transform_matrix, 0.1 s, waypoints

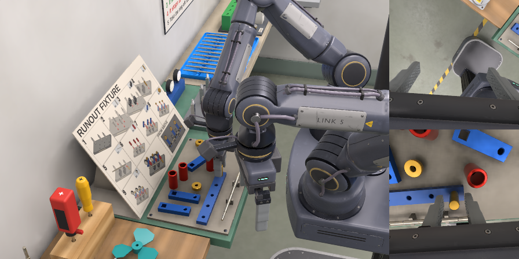R 367 47 849, 0 0 -100, -2 -100 0, 34. L 210 415 1110, 0 0 -100, 42 -91 0, 110. Base. Camera 102 1078 1775, 25 -76 -59, -96 -28 -4
right matrix: 1.000 -0.021 -0.003 0.367 -0.021 -1.000 -0.004 0.047 -0.003 0.004 -1.000 0.849; gripper: 0.034
left matrix: 0.905 0.424 -0.002 0.210 0.424 -0.905 0.000 0.415 -0.002 -0.001 -1.000 1.110; gripper: 0.110
base: 0.000 0.000 0.000

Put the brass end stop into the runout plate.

right matrix: 1.000 -0.022 -0.002 0.367 -0.022 -1.000 0.006 0.047 -0.002 -0.006 -1.000 0.849; gripper: 0.000
left matrix: 0.910 0.415 -0.004 0.210 0.415 -0.910 -0.005 0.415 -0.006 0.003 -1.000 1.110
